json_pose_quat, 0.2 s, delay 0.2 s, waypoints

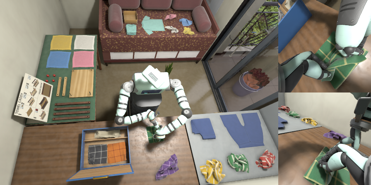R 429 71 63, -3 45 -89, 99 14 3, 0, tips 10 36 103, 18 38 104, 3 44 106. L 528 52 62, -2 59 -81, -2 81 59, 0, tips 11 -29 106, 17 -40 105, 4 -41 106. Base. Camera 790 -307 1580, -44 13 -89, 10 99 9
{"right": {"position": [0.429, 0.071, 0.063], "rotation": [0.163, -0.636, -0.736, -0.164], "gripper": 0.000, "thumb": [0.010, 0.036, 0.103], "index": [0.018, 0.038, 0.104], "middle": [0.003, 0.044, 0.106]}, "left": {"position": [0.528, 0.052, 0.062], "rotation": [0.004, 0.014, -0.951, -0.308], "gripper": 0.000, "thumb": [0.011, -0.029, 0.106], "index": [0.017, -0.040, 0.105], "middle": [0.004, -0.041, 0.106]}, "base": [0.000, 0.000, 0.000]}

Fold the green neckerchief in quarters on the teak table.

{"right": {"position": [0.428, 0.061, 0.045], "rotation": [0.165, -0.637, -0.734, -0.166], "thumb": [0.014, 0.050, 0.097], "index": [0.017, 0.032, 0.100], "middle": [0.004, 0.037, 0.102]}, "left": {"position": [0.528, 0.044, 0.043], "rotation": [0.005, 0.015, -0.951, -0.309], "thumb": [0.015, -0.051, 0.098], "index": [0.016, -0.028, 0.099], "middle": [0.004, -0.034, 0.102]}}
